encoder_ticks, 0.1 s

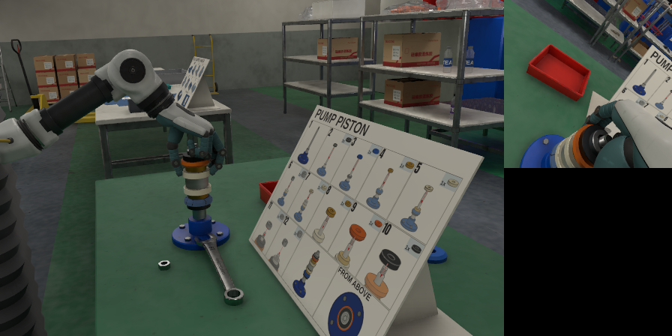R joints 13 9 105 2 -82 14, 497 -293 951, 0 2 -100, 98 -21 0, 47, tips 15 16 124, 24 77 125, 7 78 125, -10 40 63, -21 39 57. Torso joints 444. Base. Camera 265 -1150 1209, 36 89 -29, 92 -39 -4
2191,2152,3248,2069,1119,2205,47,15,16,124,24,77,125,7,78,125,-10,40,63,-21,39,57,444,0,0,2048

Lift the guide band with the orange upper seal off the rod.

2192,2153,3252,2070,1114,2205,32,17,41,119,23,64,123,6,65,122,-10,40,60,-20,39,55,444,0,0,2048
